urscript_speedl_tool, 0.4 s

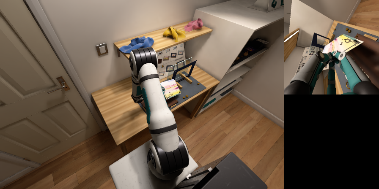R 169 743 673, 81 27 53, -46 85 26, 2, tips 0 -7 146, 9 -3 147, 6 8 146, -6 8 146, -8 -2 148. Base. Head -32 50. Camera 911, 0 77 64, 100 0 0

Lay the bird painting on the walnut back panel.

speedl(in_tool([0.009, 0.109, -0.160, -0.11, 0.11, -0.89]), a=5)
rq_move(221)
set_thumb([0.000, 0.000, 0.000])
set_index([0.000, 0.000, 0.000])
set_middle([0.000, 0.000, 0.000])
set_ring([0.000, 0.000, 0.000])
set_little([0.000, 0.000, 0.000])
set_base([0.000, 0.000, 0.000])
set_head([0.00, 0.00])
